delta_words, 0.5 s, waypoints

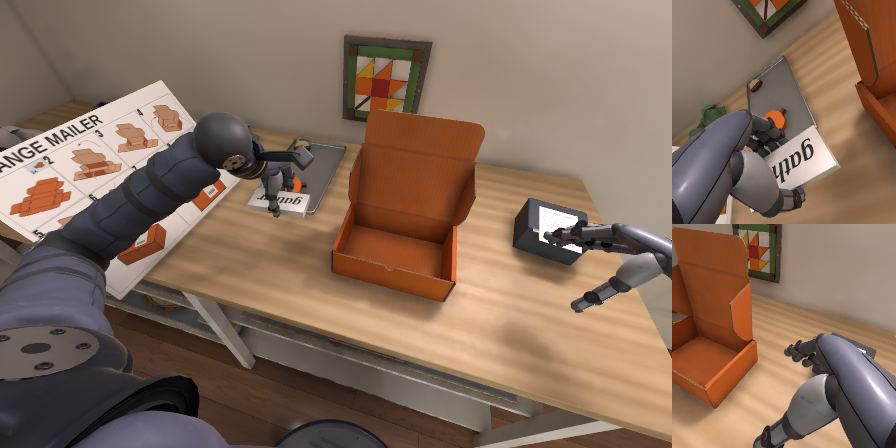R 355 353 237, -54 82 18, 14 -12 98, 96, tips 15 -12 123, 21 106 124, 4 106 125, -13 106 121, -28 104 102. L -113 384 427, 0 100 0, -19 0 -98, 50, tips 15 -12 124, 21 -77 125, 4 -78 125, -13 -79 122, -28 -74 109. Base. Camera 511, 0 73 68, 100 0 0

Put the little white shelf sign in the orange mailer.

R right 0 close 1t500500500i500500500m500500500r500500500l500499501 L right 80 near 70 tipnear 1 ccw 4 close 14t500485498i500508499m500505499r500502500l500500500 B500500500
